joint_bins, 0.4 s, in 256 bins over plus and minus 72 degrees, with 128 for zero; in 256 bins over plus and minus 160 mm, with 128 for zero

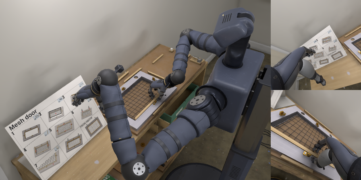R joints 78 26 -106 131 32 -98 115, 402 -49 913, 4 1 -100, 99 -11 4, 21, tips 15 29 124, 24 65 125, 6 65 125, -10 40 61, -22 40 54. L joints 55 70 -21 116 73 -97 32, 481 374 1168, 0 0 -100, -100 0 0, 96, tips 15 12 123, 21 -106 124, 4 -106 125, -13 -107 122, -28 -104 102. Torso joints 726. Base. Camera -81 951 1954, 39 -64 -66, -85 -52 0

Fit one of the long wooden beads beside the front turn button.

127 127 128 129 128 126 129 73 128 127 128 128 128 128 128 128 128 128 128 129 128 127 132 128 128 128 128 128 128 128 255 128 128 128 128 128 128 128 128 128 128 128 128 128 128 128 128 128 128 128
